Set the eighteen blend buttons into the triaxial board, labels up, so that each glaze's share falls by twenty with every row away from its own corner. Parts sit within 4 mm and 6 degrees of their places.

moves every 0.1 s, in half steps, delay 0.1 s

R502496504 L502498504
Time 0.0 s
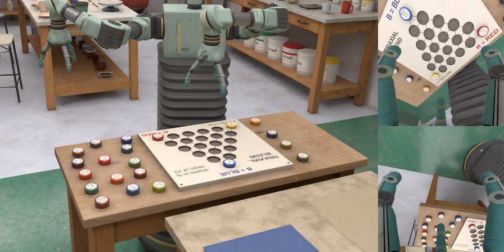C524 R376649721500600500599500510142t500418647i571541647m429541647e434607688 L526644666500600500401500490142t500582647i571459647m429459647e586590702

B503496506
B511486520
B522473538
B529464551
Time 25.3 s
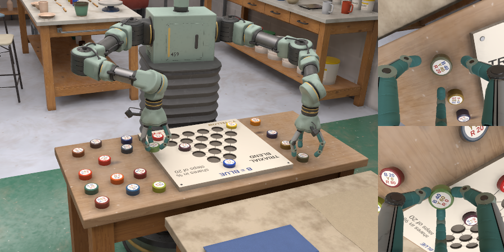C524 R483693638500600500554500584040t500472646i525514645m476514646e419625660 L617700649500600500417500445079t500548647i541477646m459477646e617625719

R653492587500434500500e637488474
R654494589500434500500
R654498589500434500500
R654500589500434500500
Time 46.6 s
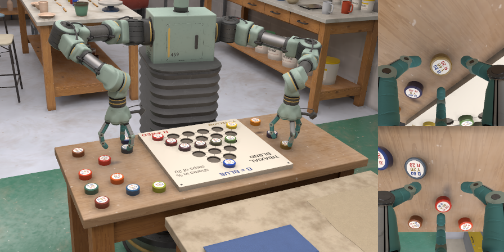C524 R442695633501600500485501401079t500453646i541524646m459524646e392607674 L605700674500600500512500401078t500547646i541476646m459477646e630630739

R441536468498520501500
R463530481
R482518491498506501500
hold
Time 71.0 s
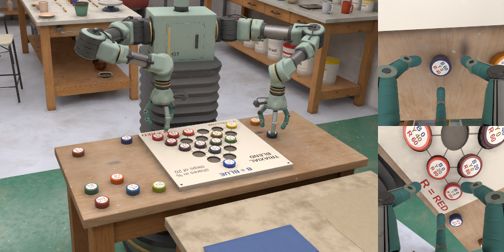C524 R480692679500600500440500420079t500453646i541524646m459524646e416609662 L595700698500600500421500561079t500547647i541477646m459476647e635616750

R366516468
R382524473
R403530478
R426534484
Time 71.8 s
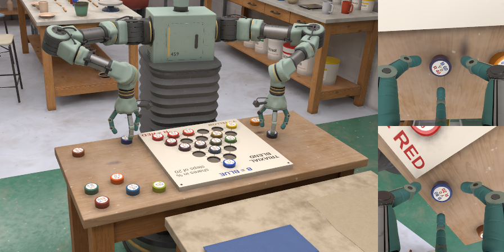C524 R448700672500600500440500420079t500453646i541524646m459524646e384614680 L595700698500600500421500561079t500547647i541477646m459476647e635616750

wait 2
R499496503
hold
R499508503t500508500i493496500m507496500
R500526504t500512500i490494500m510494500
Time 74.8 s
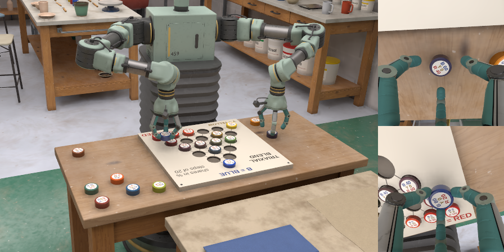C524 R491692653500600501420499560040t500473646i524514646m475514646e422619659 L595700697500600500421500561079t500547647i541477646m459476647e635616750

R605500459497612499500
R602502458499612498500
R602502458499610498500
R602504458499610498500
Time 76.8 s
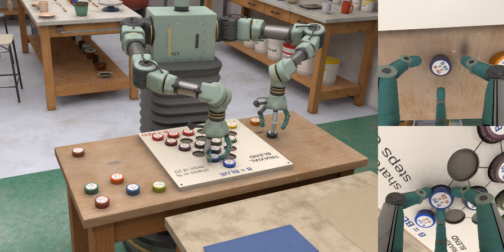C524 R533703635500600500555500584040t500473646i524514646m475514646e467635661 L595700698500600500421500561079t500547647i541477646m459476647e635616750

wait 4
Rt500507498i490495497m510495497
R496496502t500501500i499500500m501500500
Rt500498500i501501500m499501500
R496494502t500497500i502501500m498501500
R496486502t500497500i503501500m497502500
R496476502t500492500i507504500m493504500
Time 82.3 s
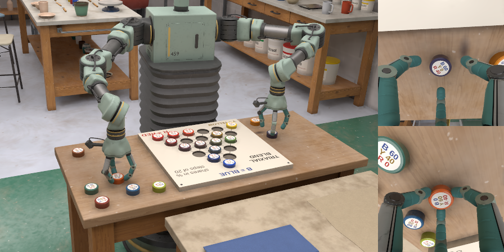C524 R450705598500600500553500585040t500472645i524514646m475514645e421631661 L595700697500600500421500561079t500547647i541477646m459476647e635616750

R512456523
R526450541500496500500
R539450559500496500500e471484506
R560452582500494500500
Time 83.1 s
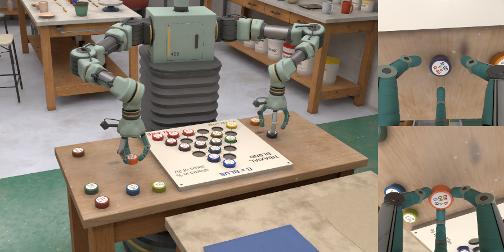C524 R463693614500600499549501587040t500472645i524514646m475514645e412626663 L595700698500600500421500561079t500547647i541477646m459476647e635616750

R598490634502490499500
R598494634502490499500
R598494636502490499500
R598496636502490499500
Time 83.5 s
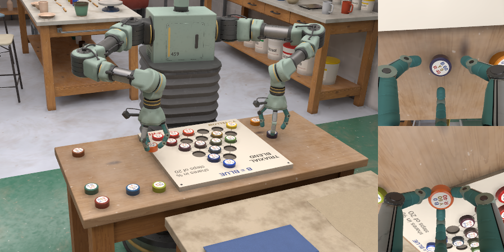C524 R480692637500600500544500590040t500472645i524514646m475514645e416628662 L595700698500600500421500561079t500547647i541477646m459476647e635616750

R598498636502490499500
R598500634500490500500
R598502634500490500500
R598502634500490500500i485489492m516492493
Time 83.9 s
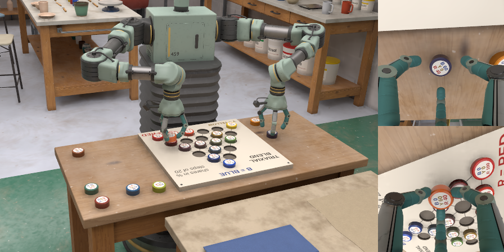C524 R496692658500600500539500592040t500472645i524514646m475514645e428631659 L595700698500600500421500561079t500547647i541477646m459476647e635616750

R597504635502490499500
R594508629502490499500
R587510621502490499500
R576514607499492498500
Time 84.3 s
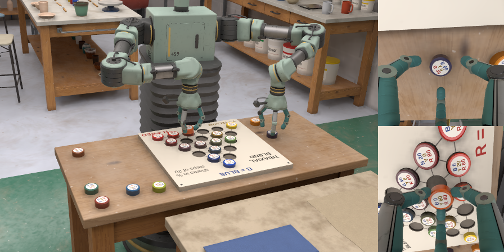C524 R512693678499600500534500594040t500472645i524514645m476514645e447635658 L595700698500600500421500561079t500547647i541477646m459476647e635616750

R562516590499492498500
R544518567
R531520547
R516522528502498499500
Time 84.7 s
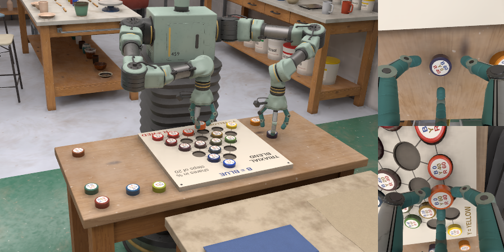C524 R522696692500600499530501595040t500472645i524514645m476514645e460639660 L595700698500600500421500561079t500547647i541477646m459476647e635616750

R507524514
R500524504
R498522501
R496518502
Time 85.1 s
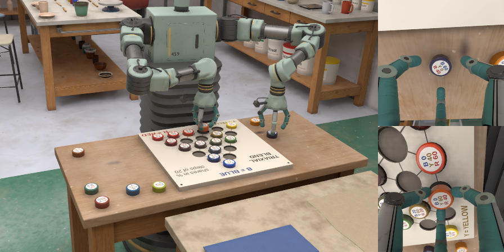C524 R524699694500600500530500596040t500472645i524514645m476514645e462641661 L595700698500600500421500561079t500547647i541477646m459476647e635616750

R496514502
hold
hold
hold
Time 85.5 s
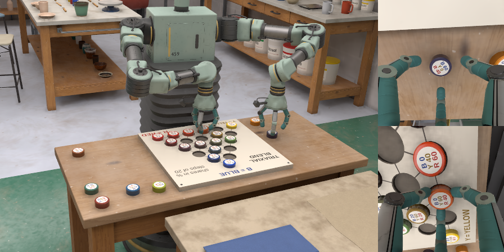C524 R524702694500600500530500596040t500472646i524513645m476514645e461643661 L595700698500600500421500561079t500547647i541477646m459476647e635616750

hold
R498498501
hold
Rt500507498i492495497m508496497 L498508501t500491500i493504500m507504500
R498496501t500499500i499500500m500499500 L498526501t500488500i490506500m510506500
Rt500498500i501501500m499501500 L498534501t500488500i490506500m510506500
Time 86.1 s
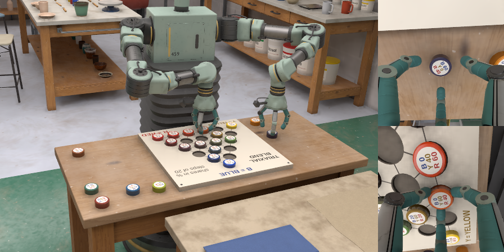C524 R524703694500600500530500596041t500471646i525514645m476514645e461643662 L595701697500600500421500561071t500542647i538478647m462478647e635617749

Rt500497500i502501500m498501500 L496528502t500488500i490506500m510506500
R498490501t500497500i503501500m497502500 Lt500498500i495502500m504503500
R496480502t500493500i507504500m493504500 Lt500495498i493503498m507504498
R494470501t500486501i513508501m487508501 Lt500496500i497501500m503502500
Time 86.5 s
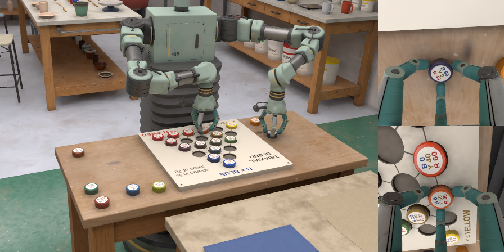C524 R524702694500600500530500596048t500467646i528515645m473515645e461643661 L595705697500600500421500561048t500532647i528484647m472484647e635619749

R485462497t500487501m488507501 Li497502500m504502500
R469462487i508505501 L498492501t500499500i498502500m502501500
R448464477 L498484501t500494497i490506496m510506496
R424468467m498501500 L495472498500496500500t500488494i483510492m517510492
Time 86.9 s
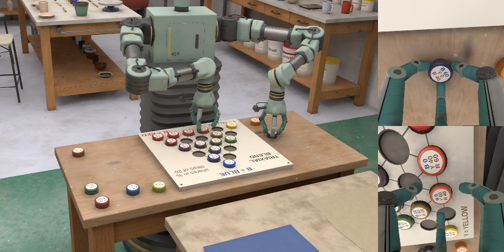C524 R522697693500600500530500596075t500454647i539522647m461522646e460640660 L595705698500600500421500561043t500529647i526485647m474485647e635619749

R400472459i501501500m499501500 L488460495500490500500t500486495i482510492m518510492
R381478449 L474452484500476500500t500487495
R367484443 L458448475499460498500
R360488437 L437450461499440498500
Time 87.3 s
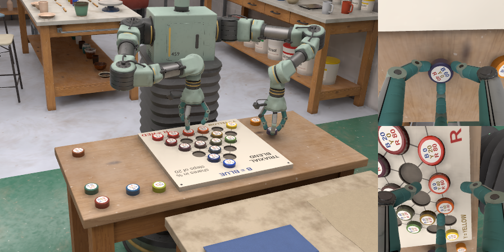C524 R509693687500600500530500596078t500453647i541523647m459523646e445636658 L594701697500600500418500558040t500528646i524486646m476486646e635617748

R355492438 L419454447500420500500
R355492438 L403462435500404500500
R355494438 L393472427500394500500
R355494438 L385482422500388500500
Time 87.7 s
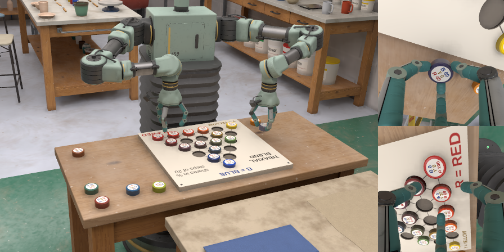C524 R484692676501600500530499596078t500453647i541524647m459524646e412631664 L581693688500600500401500516040t500528646i524486646m476486646e628616734

R355496438 L383488421500384500500
R355496438 L382492419498382501500
R356498439 L383494421498380501500
R356500439 L383496421498380501500
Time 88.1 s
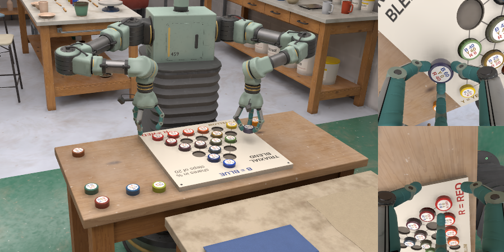C524 R461691666501600501530499596078t500453647i541524647m459524646e389627676 L563691675500600500410500456040t500528646i524486646m476486646e615621716

R358502438 L383500421500380500500
R357502437 L383502421500382500500
R358502438 L384504420500382500500
R361506439 L388506423498384501500
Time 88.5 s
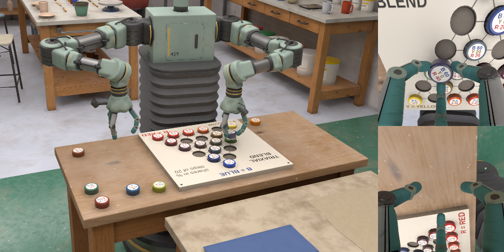C524 R439692656501600501530499596078t500453647i541524647m459524646e375624689 L544692662500600501455501411040t500528646i524486646m476486646e598626702

R367512443 L393508427497388499500
R379518448 L403512435497398499500
R396524455 L415514445498412501500
R419528465 L435518457498430501500
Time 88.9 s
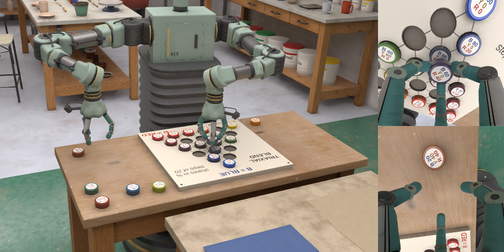C524 R420694647501600501530499595078t500453647i541524647m459524646e370623696 L529693651500600500507500400040t500528646i524486646m476486646e584630695

R442530476 L454520468498450501500
R466526486 L473522482500468500500
R481516494 L486524491
R493506499 L495524498
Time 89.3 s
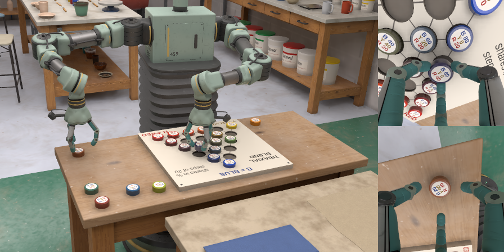C524 R408700642500600501530499596078t500453647i541524647m459524646e368624698 L520697645500600500540500408040t500528646i524486646m476486646e572635692

L499522503
L502518504
L502514504
L502510504i484511492
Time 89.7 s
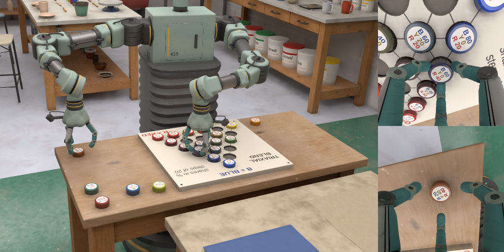C524 R407700642500600500530500596078t500453647i541524647m459524646e368625698 L519701644500600500542500409040t500528646i524486646m476486646e571637692

hold
hold
L501498502
hold
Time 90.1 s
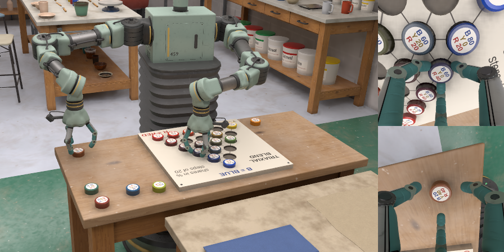C524 R407700642500600500530500596078t500453647i541524647m459524646e368625698 L519703644500600500542500409040t500528646i525486645m476486646e571638692

hold
hold
hold
R504496503 L503496505
L505496504
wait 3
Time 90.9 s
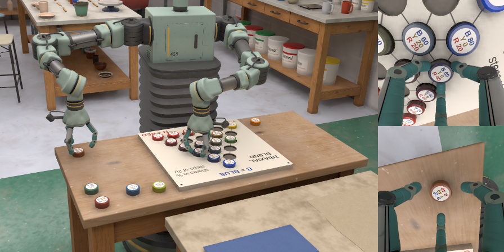C524 R408700642500600500530500596078t500453647i541524647m459524646e368625698 L519702644500600500541500409040t500528646i524486645m476486646e571638692

R501516502t500509500i493496500m507496500 Lt500493498i491505497m509505497
R501532502t500512500i490494500m510494500 Lt500501500i499500500m501500500
R501534502t500512500i489494500m510494500 Lt500502500i501499500m499499500
Rt500513500i489494500m510494500 L502494504t500502500i502499500m498499500
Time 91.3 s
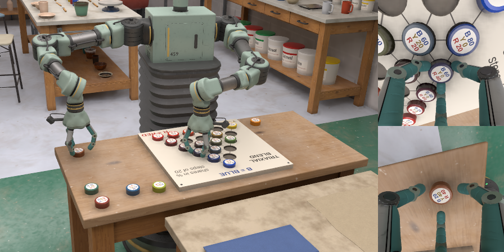C524 R408704642500600500530500596058t500464647i532519647m468519647e369626697 L519702644500600500541500409043t500530646i525485646m474486646e571638692

Rt500506500i491494500m510494500 L502486504t500503500i503499500m497498500
Rt500506500i495497500m504498500 L503474505t500507500i507496500m493496500
Rt500502499i499499499 L506464508t500516500i514492500m486492500
Rt500508497i493496497m506497497 L514460511500504500500t500520500i518490500m482490500
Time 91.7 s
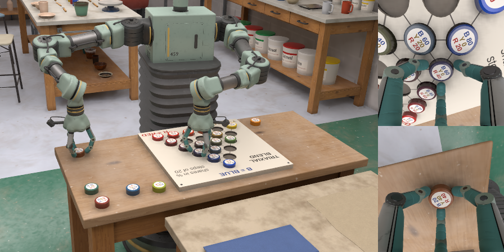C524 R408705641500600500530500596044t500471647i526515647m474515647e369626697 L520700645500600500542500409060t500539646i533481646m467481646e572636692

R500488504t500513495i485491493m514492494 L525460518500508500500m486492500
R502478504t500516494i480488491m518489492 L539466527500512500500t500508500i508495500
R512464505498502501500 L556470539500516500500e562488520
R523454510e503484494 L571476546500518500500e576494529
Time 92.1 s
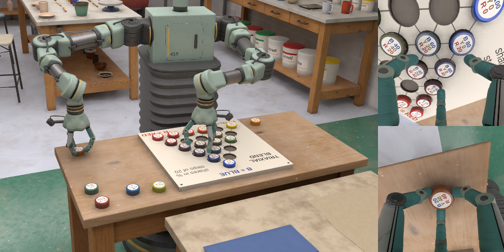C524 R408703642500600500530500595040t500473646i524515646m476514646e369626698 L525694648500600500537500407091t500554646i546473646m454474646e579632694

R547450516500504500500 L582480554500522500500
R568448523500506500500 L588486558500524500500
R594452530500508500500 L592488561500526500500
R617458539500510500500 L592492561500526500500
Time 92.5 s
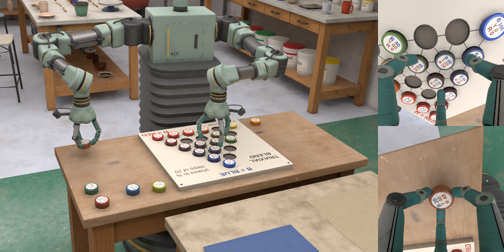C524 R417696644500600500532500595040t500473646i524515646m476514646e370623696 L538692656500600500525500403091t500554646i546473646m454474646e593631700

R636468545500510500500 L592494561500526500500
R649478549500510500500 L592496561500526500500
R655486551500512500500 L592496561500526500500
R655490553500512500500i482487492m518491493e590512413 L592498561502526499500
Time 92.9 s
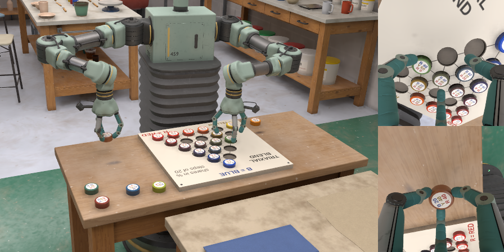C524 R439692651500600500538500593040t500473646i524515646m475514646e378625686 L552692665500600499511499401091t500554646i546473646m454474646e607629710

R655492553500512500500 L592498561502526499500
R656494554500512500500 L591502563502526499500
R658494553500512500500 L591504563500526500500
R658496553502512499500 L590504561500526500500
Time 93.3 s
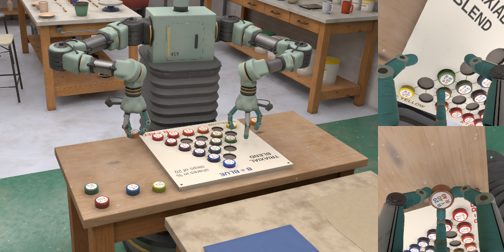C524 R460692658499600500543500590040t500473646i525514646m476514646e390626675 L565692673500600500498500400091t500554646i546473646m454474646e616628718

R658498553502512499500 L588504558500524500500
R657502552499512498500 L585506555501524502500
R655504553499514498500 L572506548501520502500
R655504553499514498500 L560504541500518500500
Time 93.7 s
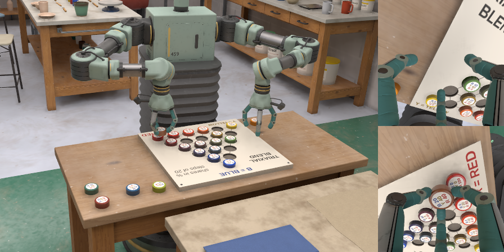C524 R485692665500600500549500587040t500473646i525514646m476514646e412630663 L579693682500600500485500401091t500554646i546473646m454474646e626626731

R650506551500512500500 L543502532500512500500
R640510549500510500500 L530500523499508498500
R623514542500510500500
R602516535 L505498506
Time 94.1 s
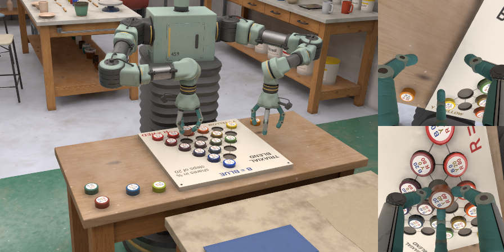C524 R511694674499600500555500583040t500473646i525514646m476514646e443635658 L587694687500600500478500403091t500554646i546473646m454474646e631626741

R575518527499506498500
R550520519
R526524511
R510524506
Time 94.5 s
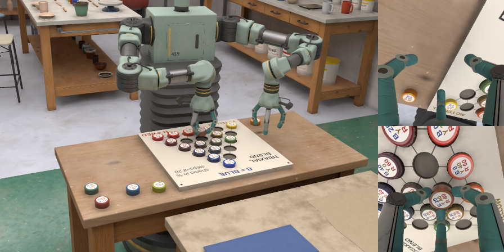C524 R522697677499600500557500582040t500473646i525514646m476514646e454639659 L587694687500600500477500403091t500554646i546473646m454474646e631626741

R501524502
R499520503
R499518503
R498514501
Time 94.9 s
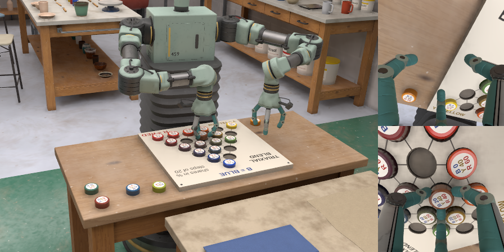C524 R522701677500600500557500582040t500473646i525514646m476514646e455641660 L587694687500600500478500403091t500554646i546473646m454474646e631626741

hold
hold
R496498502500502500500
hold
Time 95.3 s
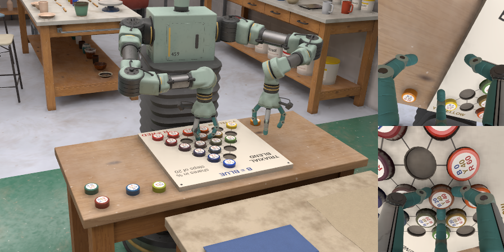C524 R522702677500600500557500582040t500473646i525514646m476514646e454642660 L587694687500600500478500403091t500554646i546473646m454474646e631626741

Ri480489491m516490493
hold
hold
hold
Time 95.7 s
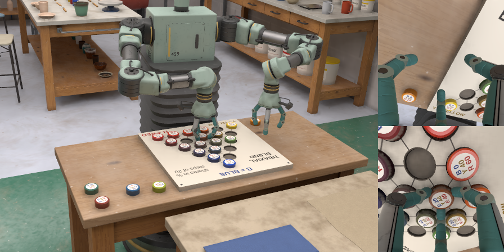C524 R522702677500600500558500582040t500473646i525515646m476514646e454642660 L587694687500600500478500403091t500554646i546473646m454474646e631626741

R494498501 L494496501
hold
hold
Ri482487491
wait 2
